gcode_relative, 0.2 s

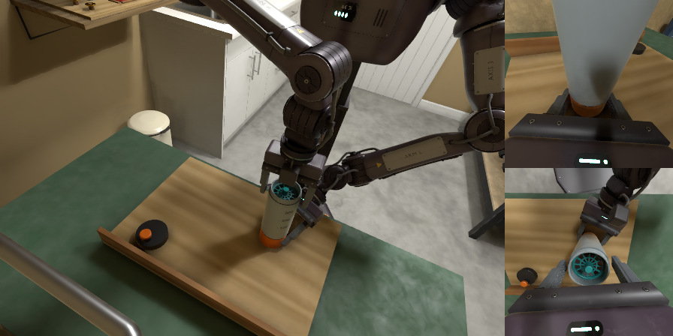R 476 -46 189, 0 0 -100, 6 100 0, 86. L 469 -43 35, 73 -49 -47, -56 -83 0, 67. Base. Camera 879 -43 644, -70 -14 -70, -30 95 10

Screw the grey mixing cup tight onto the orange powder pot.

T1 G91 G1 X-0.6 Y-0.1 Z-0.7 A0.0 B0.0 C9.5 S85.5
T2 G91 G1 X0.0 Y0.0 Z0.0 A0.0 B0.0 C0.0 S56.8
